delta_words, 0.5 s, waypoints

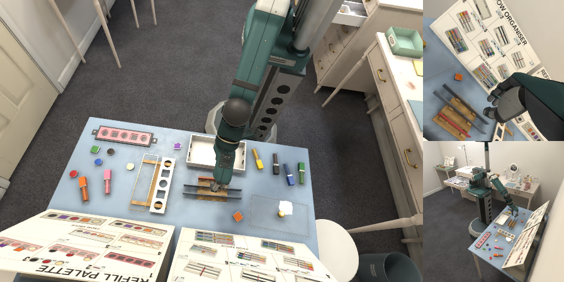R 73 655 217, -16 99 3, -11 1 -99, 14, tips 15 33 124, 21 61 126, 4 61 126. Base. Camera 1599, 8 88 47, 100 -9 0

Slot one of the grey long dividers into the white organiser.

R right 3 down 7 near 25 ccw 1 close 1t500500500i500500500m500500500 B500500500
